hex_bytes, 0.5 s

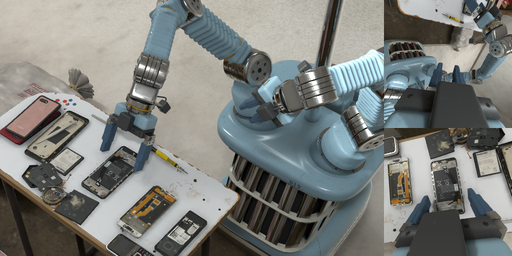R -151 1162 1009, -32 84 -44, -80 1 60, 94. L 147 1006 1010, -47 75 47, -62 -65 43, 28. Camera 1192, 1 73 69, 100 -1 0

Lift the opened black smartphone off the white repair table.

79F7FE89C7E07F47EC0088007FF7FF800800800B4F
